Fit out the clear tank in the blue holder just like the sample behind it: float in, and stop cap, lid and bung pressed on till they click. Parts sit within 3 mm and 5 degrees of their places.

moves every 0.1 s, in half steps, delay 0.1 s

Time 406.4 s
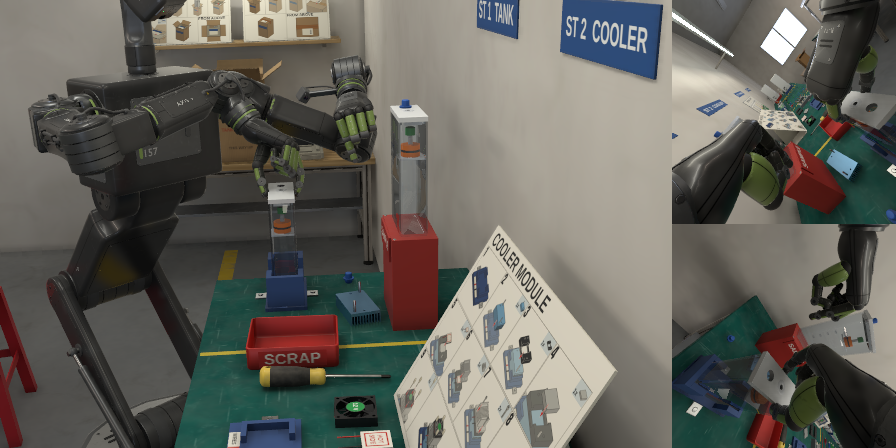C517 R468593609503590457600498504026t513519624i518575626m507545562r490543556l478541551e393561571 L504581620520590461514536592000t521456581i518452625m506457575r490460566l478462559e504594719

hold
R496520499 Li500499500
Lt499500507i498491502
Lt498508529i497472505
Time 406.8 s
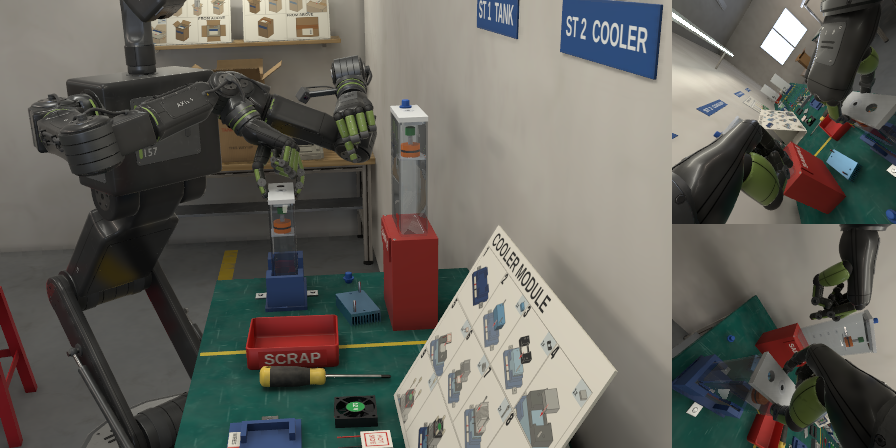C517 R468594609503590457600498503027t512519624i518575625m507545562r490543556l478541551e393562571 L504581620520590461514536592000t521456581i518452624m506457575r490460566l478462559e504594719

Lt495533542i497455502
Lt495551534i499454497l501499500
Lt497545515i501469495
Lt499528500i501485496
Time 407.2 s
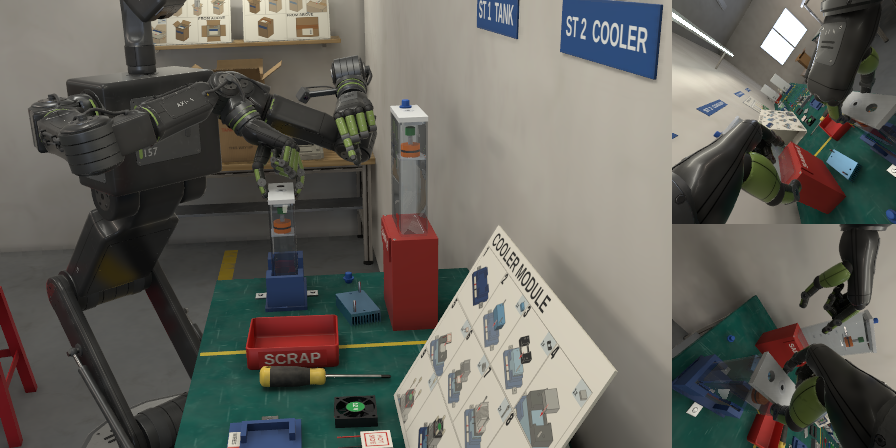C517 R468594609503590457600498503027t512519624i518575625m507545562r490543556l478541551e393562571 L504581620520590461514536592049t516494625i515403626m506457575r490460566l478461559e504594719

hold
hold
R498510499t505531491i502468490 Lt500493501i500505501
R498502499t502511498i500489498 Lt500489501i500512501
